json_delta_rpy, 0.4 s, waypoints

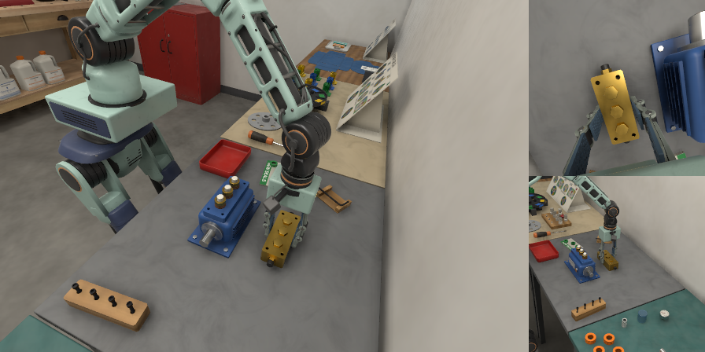R 595 -118 33, -1 1 -100, -100 0 1, 55. Base. Camera 651 -516 541, -22 73 -64, 92 37 10

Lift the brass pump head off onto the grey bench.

{"arm": {"position": {"x": -1.0, "y": -0.3, "z": 1.0}, "rotation": {"roll": 0.1, "pitch": -0.1, "yaw": 0.0}, "grip": 0.61}, "base": {"forward": -0.1, "left": 0.0, "turn_left": 0.0}}
